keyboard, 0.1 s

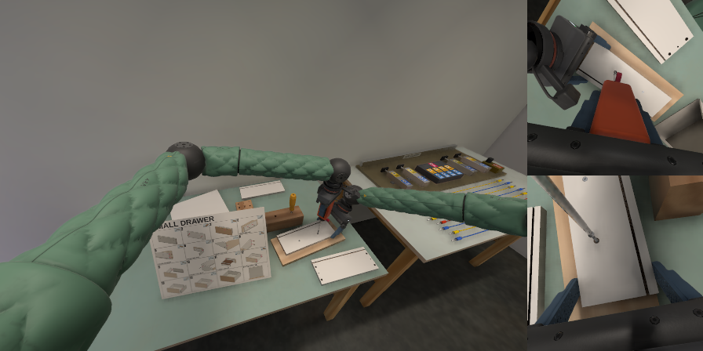R 303 766 551, -46 87 -19, -37 0 93, 100. L 253 600 515, 0 100 0, -70 0 -71, 42. Base. Camera 802, 0 63 78, 100 0 0

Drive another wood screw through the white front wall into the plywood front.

R> x10 L> f4 x10
